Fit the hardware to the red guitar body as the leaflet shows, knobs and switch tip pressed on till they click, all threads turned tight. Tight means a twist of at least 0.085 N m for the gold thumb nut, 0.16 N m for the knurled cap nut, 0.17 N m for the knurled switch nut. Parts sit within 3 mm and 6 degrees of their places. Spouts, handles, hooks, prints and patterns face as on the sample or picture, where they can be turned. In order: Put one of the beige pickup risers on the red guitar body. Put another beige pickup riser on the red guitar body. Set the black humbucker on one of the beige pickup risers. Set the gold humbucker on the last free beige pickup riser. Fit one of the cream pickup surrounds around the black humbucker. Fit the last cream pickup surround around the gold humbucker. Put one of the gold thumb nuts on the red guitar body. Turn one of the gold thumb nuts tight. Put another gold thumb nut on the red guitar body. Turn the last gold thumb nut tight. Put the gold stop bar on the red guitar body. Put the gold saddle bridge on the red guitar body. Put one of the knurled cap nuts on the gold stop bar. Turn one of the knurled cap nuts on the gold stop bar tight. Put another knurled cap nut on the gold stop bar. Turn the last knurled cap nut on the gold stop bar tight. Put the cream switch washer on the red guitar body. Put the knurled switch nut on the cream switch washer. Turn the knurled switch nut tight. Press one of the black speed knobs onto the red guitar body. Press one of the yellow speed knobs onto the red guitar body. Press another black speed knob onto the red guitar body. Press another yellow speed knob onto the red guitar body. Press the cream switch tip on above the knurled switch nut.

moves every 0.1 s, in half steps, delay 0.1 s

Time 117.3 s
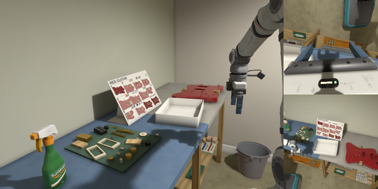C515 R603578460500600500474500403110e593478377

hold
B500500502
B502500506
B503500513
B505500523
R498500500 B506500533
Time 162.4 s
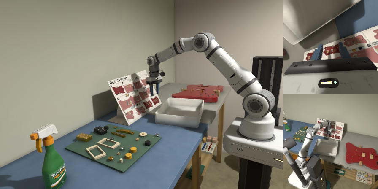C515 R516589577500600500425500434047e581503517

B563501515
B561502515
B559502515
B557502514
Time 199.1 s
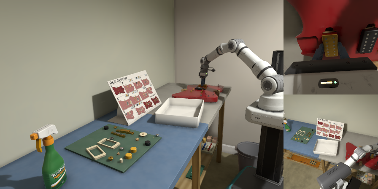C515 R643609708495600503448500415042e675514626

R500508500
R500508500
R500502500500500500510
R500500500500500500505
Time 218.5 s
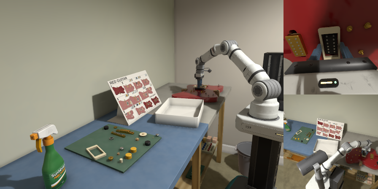C515 R628607684500600500448500415055e651516600

hold
hold
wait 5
R500510502
R500518502
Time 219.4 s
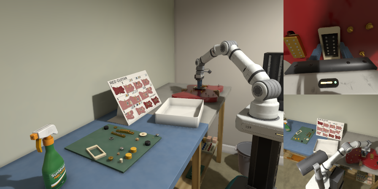C515 R628609684500600500448500415055e651516600

R500516500
R500504498500500500510
R502500498500500500506
R500500500
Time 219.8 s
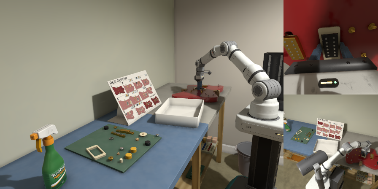C515 R628611684500600500448500415055e651518601

hold
hold
hold
R500480500
R498460496
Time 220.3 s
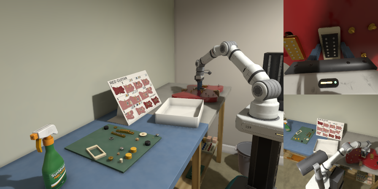C515 R628611684500600500448500415061e651517601

R482440479500502500500
R461436457500506500500
R435442430500510500500
R422456413500512500500
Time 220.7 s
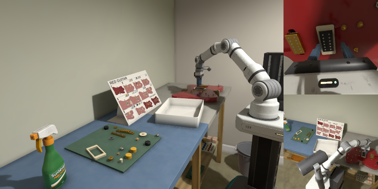C515 R624601680500600500446500416061e650511596

R413468402500512500500
R411476400500512500503
R411480400500512500500
R411484400498512500500
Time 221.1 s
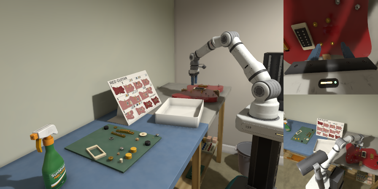C515 R607594662500600501439501420061e644501583

R409486400498512500500
R408488398498512500500
R408490398500512500500
R411492400500510502500
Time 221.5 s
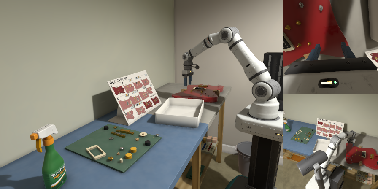C515 R588591641500600500433501426064e638495571

R411496400500510502500
R411500400498512500500
R408504398498512500500
R409506400498512500500
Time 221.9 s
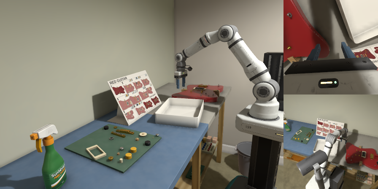C515 R570590621500600501427501432064e631493562

R411510400500512502500
R411512400500512502500
R409514400500512500500
R409514400498512500500
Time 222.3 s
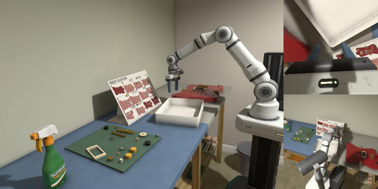C515 R551592601500600501421500438064e622494554

R409516400498510500500
R413516400498510502500
R417516406500510502500
R422514413500510502500
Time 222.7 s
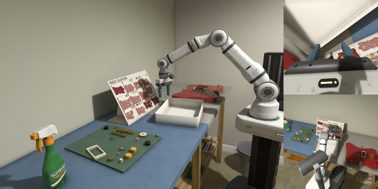C515 R533595580501600500417501445064e611500547

R437512430500508500500
R454508449498506500500
R476504474
R491500491500502502500
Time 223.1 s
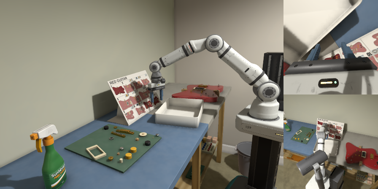C515 R519597566501600500414501450064e603506541

hold
hold
hold
hold
R500500502
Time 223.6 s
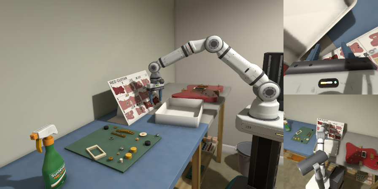C515 R518598564500600500413500451064e602506540

hold
R500500502
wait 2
B502500505
B506500519
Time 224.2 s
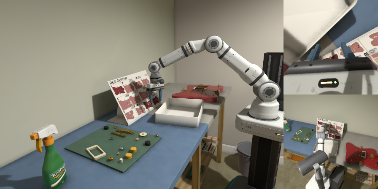C515 R518598565500600500413500451064e602506541

B512500537
R498502494 B514500549
B512500549
R500500500 B506500536
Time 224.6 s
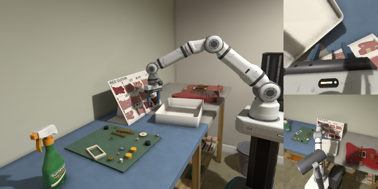C515 R513598550500600500417500445064e599506533

B505502521
R502498504 B509503511
R500500502 B517503506
B524502502
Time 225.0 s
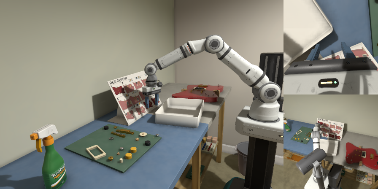C515 R510597540500600500419500441064e597506526

B531502498
B537502495
B542501493
B547501492
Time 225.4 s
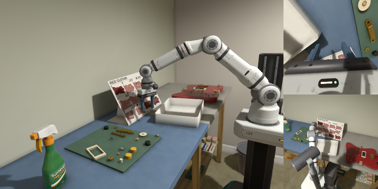C515 R502597527500600500420500440064e590506515

B551501491
B554500491
B555500491
B556499490
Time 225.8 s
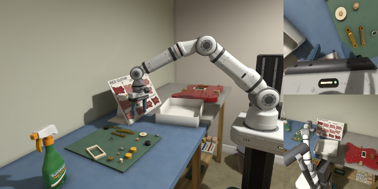C515 R489598510500600500420500440064e577506499

R500500500 B555499490
B554499490
B551498489
B547498489
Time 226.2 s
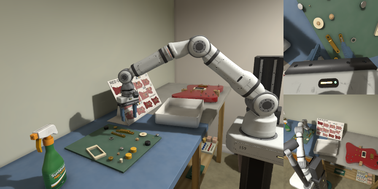C515 R476598492500600500420500440064e564506481

B542498490
B537497492
B531497492
B524497495
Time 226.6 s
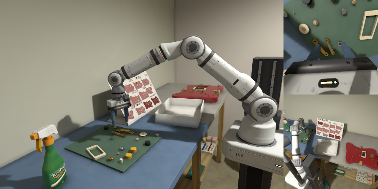C515 R466598481500600501419500441064e553506468

B517496497
B509496499
hold
hold
